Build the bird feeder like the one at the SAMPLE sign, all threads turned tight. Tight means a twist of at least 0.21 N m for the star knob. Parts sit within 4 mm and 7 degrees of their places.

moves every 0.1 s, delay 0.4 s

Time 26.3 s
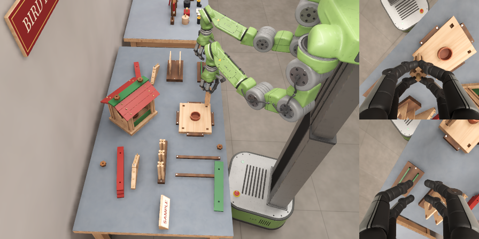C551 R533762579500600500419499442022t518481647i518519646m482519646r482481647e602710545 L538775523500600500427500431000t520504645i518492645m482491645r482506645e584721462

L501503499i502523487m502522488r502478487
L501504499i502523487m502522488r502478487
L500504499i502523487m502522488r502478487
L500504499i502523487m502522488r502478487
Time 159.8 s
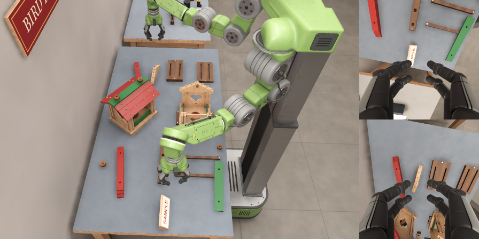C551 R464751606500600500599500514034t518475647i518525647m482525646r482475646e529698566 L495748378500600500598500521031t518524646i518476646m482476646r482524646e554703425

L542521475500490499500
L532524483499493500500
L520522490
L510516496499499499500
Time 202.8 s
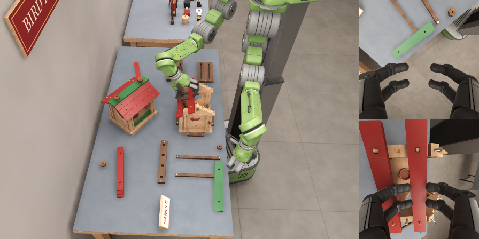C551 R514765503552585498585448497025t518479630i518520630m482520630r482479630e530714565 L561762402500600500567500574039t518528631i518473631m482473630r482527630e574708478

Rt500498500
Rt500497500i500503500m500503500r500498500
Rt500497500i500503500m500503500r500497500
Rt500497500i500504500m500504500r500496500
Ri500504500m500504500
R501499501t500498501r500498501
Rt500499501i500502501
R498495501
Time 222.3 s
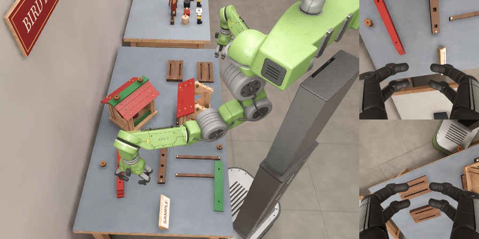C551 R560763582500600500462499407036t518474631i518526631m482526631r482474630e600717518 L455761387499600500597500478039t518528631i518473631m482473630r482527630e527708412

L477526532500492500500
L473531537500490501500
L472533539500488501500
L472534539500488501500
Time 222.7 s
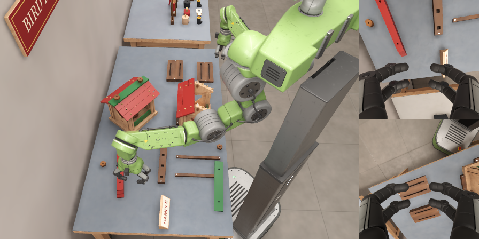C551 R559763581500600500462500407036t518474631i518526631m482526631r482474630e600717518 L452765390500600500598500480039t518528631i518473631m482473630r482527630e525709413

L473536538501489501500
L476537535501491501500
L481535527500493501500
L487531519500495502500
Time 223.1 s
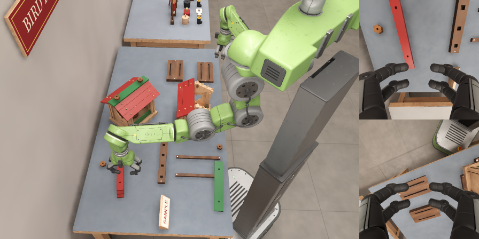C551 R559763581500600500462500407036t518474631i518526631m482526631r482474630e600717518 L441778406501600499600499495039t518528631i518473631m482473630r482527630e517711415

L494522510501497502500
L499514503
L501506500
hold
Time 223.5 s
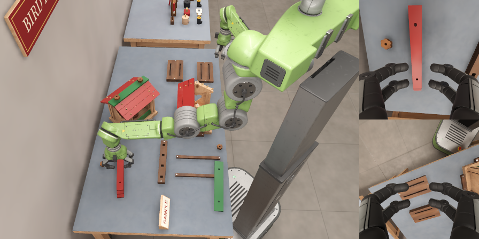C551 R559763581500600500462500407036t518474631i518526631m482526631r482474630e600717517 L430794421501600499600499509039t518528631i518473631m482473630r482527630e504713420

hold
hold
hold
hold
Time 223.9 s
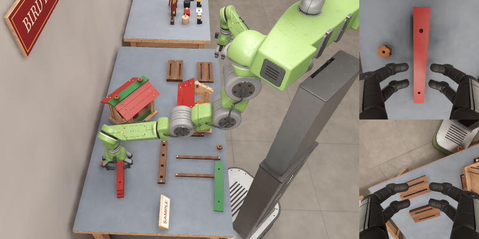C551 R559763581500600500462500407036t518474631i518526631m482526631r482474630e600717517 L428802424500600500599500512039t518528631i518473631m482473630r482527630e501714421

L501499500
hold
hold
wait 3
L502501501
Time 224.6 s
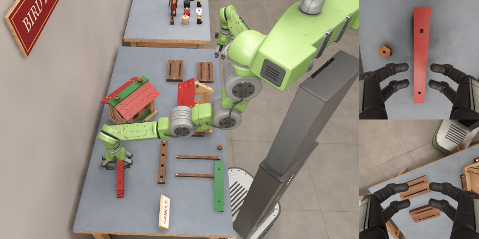C551 R559763581500600500462500407036t518474631i518526631m482526631r482474630e600717517 L428802424500600500599500511039t518528631i518473631m482473630r482527630e502714421

L502503501
L502506501
L502509501
L502511501
L501511500
L501508500500500500500
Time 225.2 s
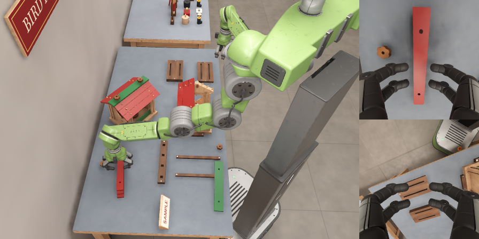C551 R559763581500600500462500407036t518474631i518526631m482526631r482474630e600717517 L428803424500600500599500511039t518528631i518473631m482473630r482527630e501714421

L502505499
hold
hold
hold
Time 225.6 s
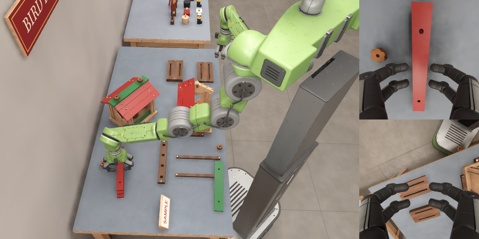C551 R559763581500600500462500407036t518474631i518526631m482526631r482474630e600717517 L428808424500600500599500511039t518528631i518473631m482473630r482527630e500715421

Lt500493500i500505500m500505500r500495500
hold
Li500505500r500495500
Li500505500m500505500r500495500
Lt500504500i500501500m500505500r500495500
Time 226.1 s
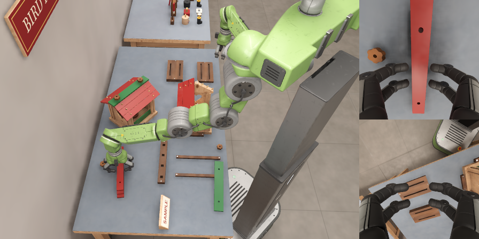C551 R559763581500600500462500407036t518474631i518526631m482526631r482474630e600717517 L428809424500600500599500511038t518527631i518473631m482473630r482527630e500716421

Lt500503500m500501500r500499500
Lt500499498i500504498m500503498r500496498
Lt500495498i500509496m500508496r500492496
Lt500494497i500511495m500510495r500489495
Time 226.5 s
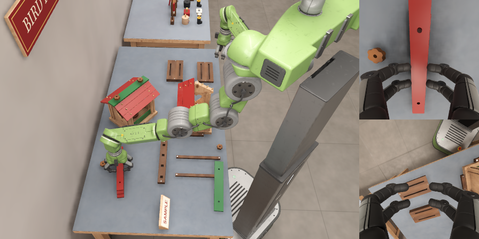C551 R559763581500600500462500407036t518474631i518526631m482526631r482474630e600717517 L428809424500600500599500511028t518522631i518478631m482478631r482522631e500716421

Li500508497m500508497r500491496
Lt500498499i500505498m500505498r500493497
Lt500497499i500506498m500506498r500492497
Li500507497m500507497r500491496
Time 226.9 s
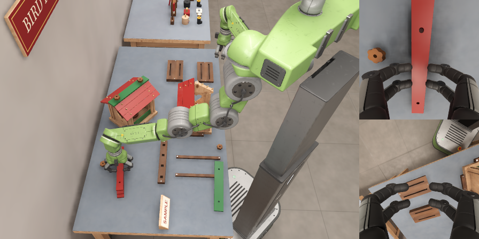C551 R559763581500600500462500407036t518474631i518526631m482526631r482474630e600717517 L428808424500600500599500511025t518522630i518480629m482480629r482521630e500715421

Lt500496498m500508497
Li500508496r500490495
L501498500
L502493500r500490496
L501481500
L501467500
L501455500
L501445500
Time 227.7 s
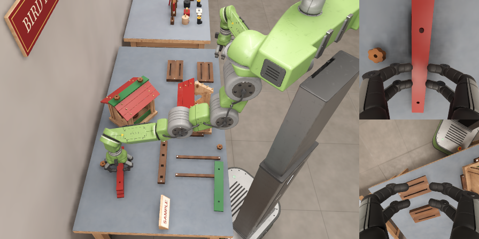C551 R559763581500600500462500407036t518474631i518526631m482526631r482474630e600717517 L429808424500600500599500511025t518522629i518480630m482480630r482521630e500715421

L501439501
L502438502e502483501
L503441508500503498500
L505445517500506498500
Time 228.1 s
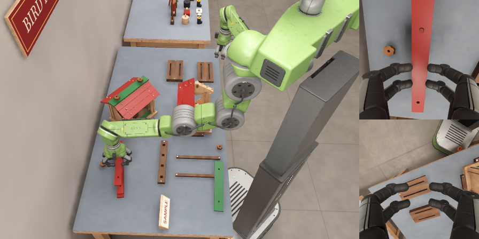C551 R559763581500600500462500407036t518474631i518526631m482526631r482474630e600717517 L428793424500600500599500511025t518522629i518480630m482480630r482521630e504713421

L509454528500511497500
L515464540500517496500
L520474549499524495500
L525484555499530495500
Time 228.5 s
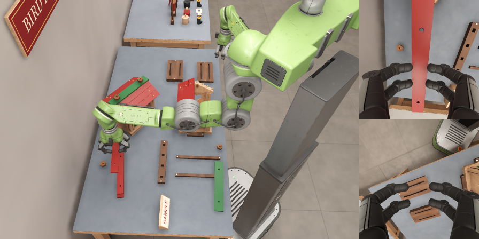C551 R559763581500600500462500407036t518474631i518526631m482526631r482474630e600716517 L429767427500600500600500508025t518522629i518480630m482480630r482521630e506705421

L529491556499534494500
L533496555498538493500
L536498553496542493500
L540499551495545494500
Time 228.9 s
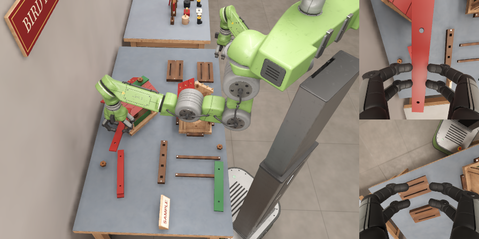C551 R559763581500600500462500407036t518474631i518526631m482526631r482474630e600716517 L436753445505600498598495479025t518522629i518480630m482480630r482521630e508698427

L543500549495547495500e516505524
Re499501501 L546500545494548496500e519509522
L549500540493549497500
L550499536492549498500
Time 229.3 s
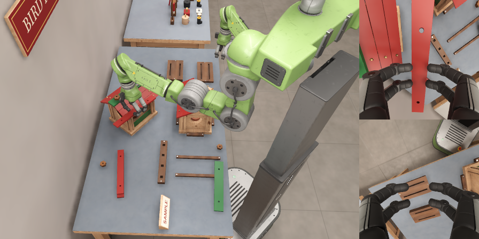C551 R559763581500600500462500407036t518474631i518526631m482526631r482474630e600716517 L451751468510599488568485429025t518522629i518480630m482480630r482521630e512696437

L552500532492549500500
L554500528493549501500
L557501524493549502500
L559501520494548504500e532515487
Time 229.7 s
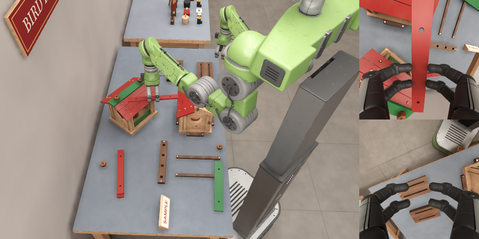C551 R559763581500600500462500407036t518474631i518526631m482526631r482474630e600717517 L471751487499596473502473404025t518522629i518480630m482480630r482521630e521699445

L561501515495547505500
L562502510496545505500
L559505506497540505500
L554510502498533504500
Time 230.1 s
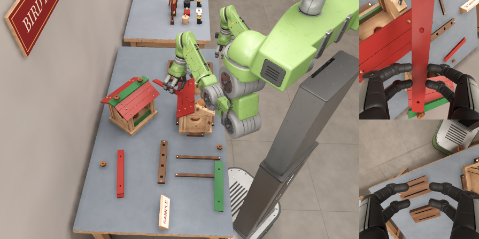C551 R560763581500600500462500407036t518474631i518526631m482526631r482474630e600717517 L494751499474592472438462431025t518522629i518480630m482480630r482521630e536705445

L543515500499525503500
L528518499500516501500
L514517499500508500500
L503513499
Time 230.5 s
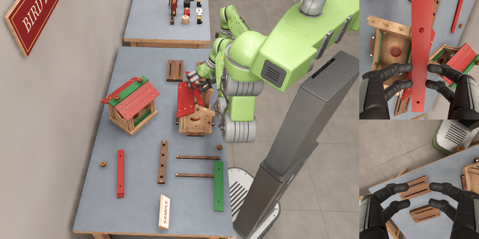C551 R560763581500600500462499407036t518474631i518526631m482526631r482474630e600717518 L520753503453588491414452484025t518522629i518480630m482480630r482521630e547713435

L499508499
hold
L500500498
hold
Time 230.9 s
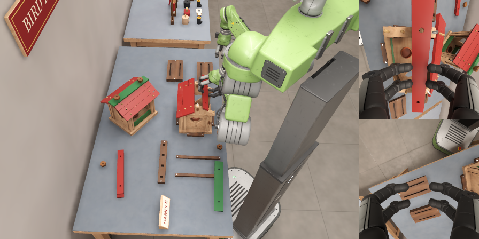C551 R560763581500600500462500407036t518474631i518526631m482526631r482474630e600717518 L531760503450586501414450503025t518522629i518480630m482480630r482521630e549718428

hold
hold
hold
L499500499
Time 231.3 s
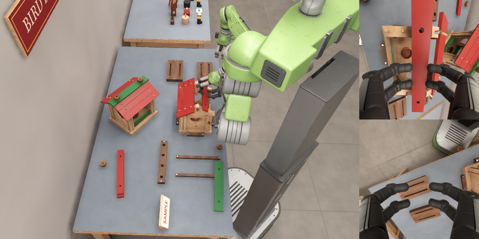C551 R560763581500600500462499407036t518474631i518526631m482526631r482474630e600717518 L530761503450587501413450503025t518522629i518480630m482480630r482521630e548718428

L499500498
hold
hold
hold
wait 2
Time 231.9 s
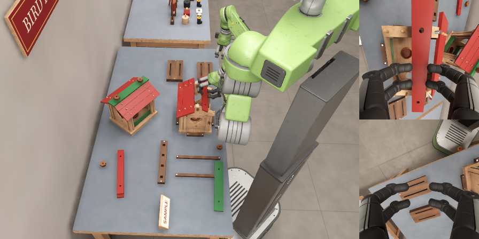C551 R560763581500600500462499407036t518474631i518526631m482526631r482474630e600717518 L530761503450587501413450503025t518522629i518480630m482480630r482521630e548719427

hold
L500500499501500500500
L500502499502500500500i500508497m500509495
L499503499
L499504499
L498504499
L498503499
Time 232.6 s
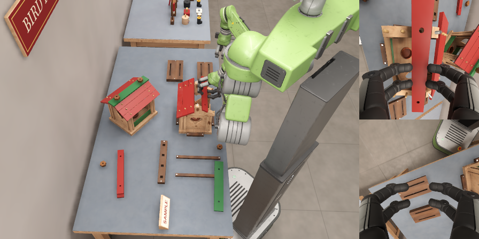C551 R560763581500600500462499407036t518474631i518526631m482526631r482474630e600717518 L530762503450587502413450502025t518522629i518480630m482480630r482521630e548719427

L498503499
L498504499
L498504499
L498503499
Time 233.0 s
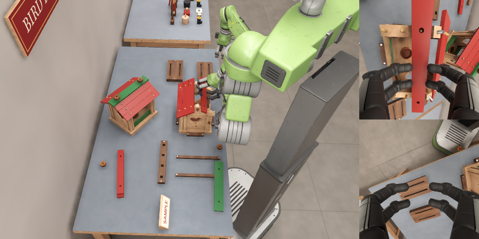C551 R560763581500600500462500407036t518474631i518526631m482526631r482474630e600717518 L529764503450587502413450502025t518522629i518480630m482480630r482521630e548720426

L499502499
hold
hold
Lt500498499i500504499m500505498r500495498
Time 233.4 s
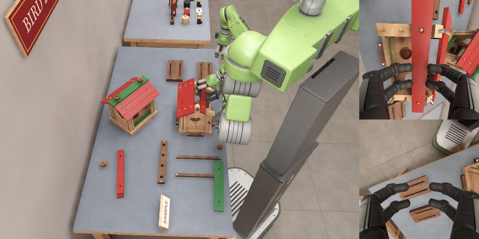C551 R560763581500600500462500407036t518474631i518526631m482526631r482474630e600717518 L528765503450587502413450502025t518522629i518480630m482480630r482521630e548720426

Lt500499500i500501500m500501500r500499500
Lt500501500i500499500m500499500r500501500
Lt500502500i500498500m500498500r500502500
Lt500503500i500497500m500497500r500503500
Lt500504500i500496500m500496500r500504500
hold
Li500497500m500497500r500503500
R501499499t500497500i500503500m500503500r500497500
R505499501500501500500t500494500i500506500m500506500r500494500 L502495499t500500501i500498501m500498501
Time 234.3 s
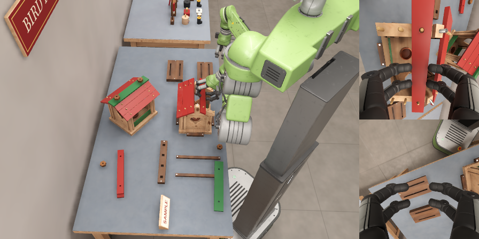C551 R560763581500600500462500407036t518474631i518526631m482526631r482474630e600717518 L528766503450587502413450502029t518524629i518479630m482478630r482523630e548720426

R512499504500503500500i500505500m500505500 L503489498
R524499509500506500500 L499481498500498500500
R536499515500510500500 L491476497500494500500
R546499519500513500500 L475476494500487498500
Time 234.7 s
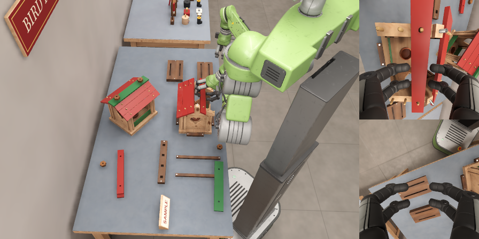C551 R560763582500600500462499407039t518472631i518528631m482528631r482473630e600717518 L528766503450587502413450502035t518527629i518475630m482475630r482526630e548721426

R552499521501515499500 L459479490501480497500
R549499520501515499500 L447484486501472496500
R540499517500512499500 L440490481502465495500
R527499511500507499500 L437494477503458494500
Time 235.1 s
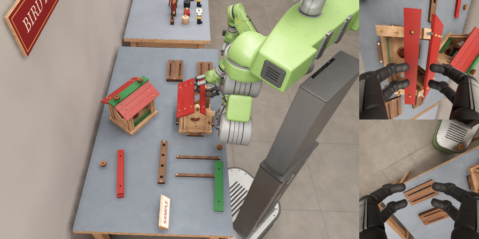C551 R572763587499600499452499412048t518468631i518532631m482532631r482468630e603717519 L525757503451587499413451496036t518526630i518474631m482474631r482527630e548718427

R515498506501504499500 L438497474504454494500
R507499501 L441498471506451495500
L444499468507449497500
R500499498500500500500 L448499465508448498500e467485506
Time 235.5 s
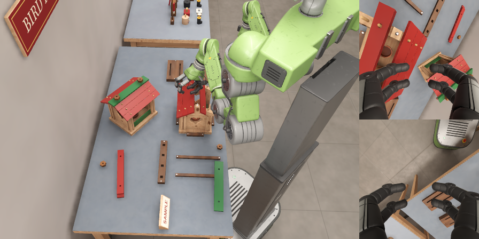C551 R592763595499600500435499424048t518468631i518532631m482532631r482468630e610717522 L502751496463591481421458456036t518526630i518474631m482474631r482527630e544712433

L451499463508448499500e467490500
L454499461508448501500e469492494
L456499459508449502500
L458499455508449504500
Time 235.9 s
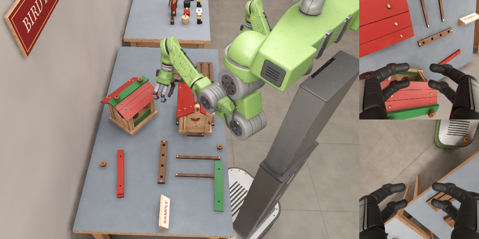C551 R595763596500600500434500425048t518468631i518532631m482532631r482468630e611717523 L477751484490595471471469410036t518526630i518474631m482474631r482527630e532702441

L460499452507449506500
L462500448505451507500
L464502446504454507500
R501499499e499499501 L467506445503458507500e488506480
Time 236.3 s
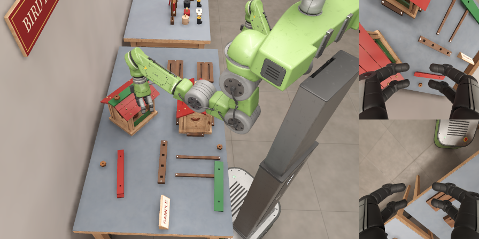C551 R594763596500600500434500425048t518468631i518532631m482532631r482468630e611716523 L457751467509598483545480413036t518526630i518474631m482474631r482527630e518697438

L470512446502463507500
L476523450500470506500
L481534457499478505500
L488546469499486503500
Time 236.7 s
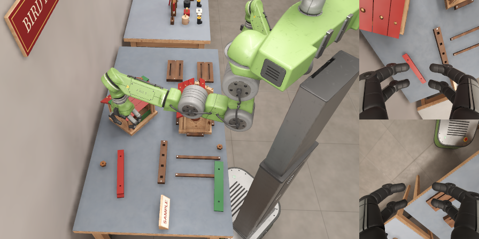C551 R594762596500600500434500425048t518468631i518532631m482532631r482468630e611716523 L440752445508600497593492465036t518526630i518474631m482474631r482527630e511695429

L494555481499492502500
L499561491
L501562497
L501558501500501502500
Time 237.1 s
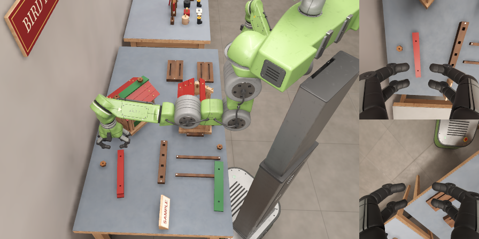C551 R594762596500600500434500425048t518468631i518532631m482532631r482468630e611716523 L430764425502600501600498506036t518526630i518474631m482474631r482527630e506700421

L501550502
L502535501
L502521501
L501509502
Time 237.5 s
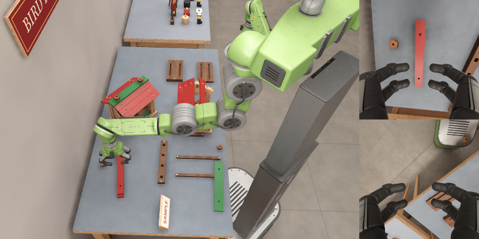C551 R594762596500600500434500425048t518468631i518532631m482532631r482468630e611716523 L428790421502600500599498512036t518526630i518474631m482474631r482527630e503709420

L501502501
hold
hold
hold
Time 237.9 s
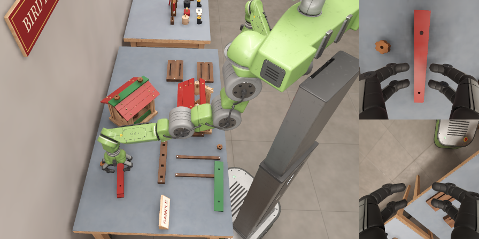C551 R594762596500600500434500425048t518468631i518532631m482532631r482468630e611716523 L428803421501600501599499512036t518526630i518474631m482474631r482527630e501714420

hold
L502499501
hold
hold
hold
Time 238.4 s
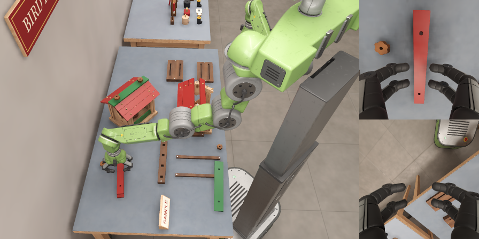C551 R594762596500600500434500425048t518468631i518532631m482532631r482468630e611716523 L428804421500600500599500511036t518526630i518474631m482474631r482527630e501714420

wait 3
L501503499
L501506498499500500500
L501510498
L501513498
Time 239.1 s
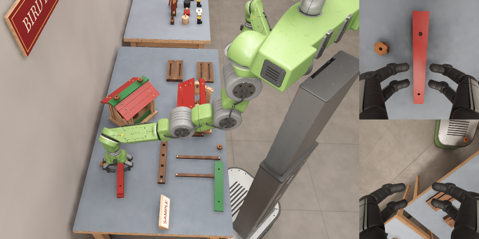C551 R594762596500600500434500425048t518468631i518532631m482532631r482468630e611716523 L429804421500600500599500511036t518526630i518474631m482474631r482527630e501714420

L501512498
L501508499
L501503500
hold
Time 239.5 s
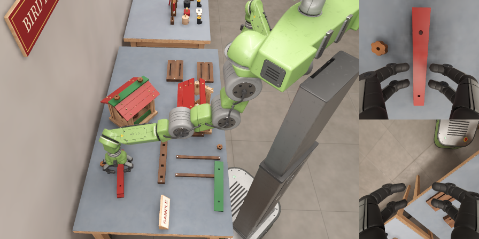C551 R594762596500600500434500425048t518468631i518532631m482532631r482468630e611716523 L429806421500600500599500511036t518526630i518474631m482474631r482527630e500715420

hold
L501499499
hold
hold
